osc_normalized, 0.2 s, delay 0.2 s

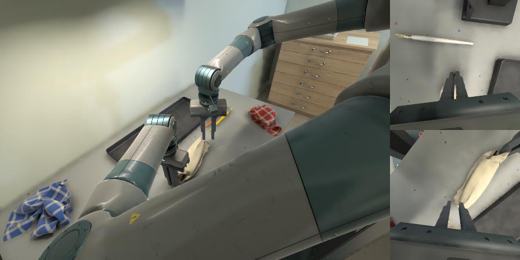R 512 74 836, 0 0 -100, 80 60 0, 25. L 506 304 794, 0 1 -100, 97 24 0, 6. Base. Camera 194 531 1378, 48 -56 -67, -79 -61 -5

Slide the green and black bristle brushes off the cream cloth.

[-0.004, 0.003, -0.069, -0.002, 0.000, 0.015, 0.56, 0.000, 0.000, 0.000, 0.000, 0.000, 0.000, 0.88, 0.000, 0.000, 0.000]
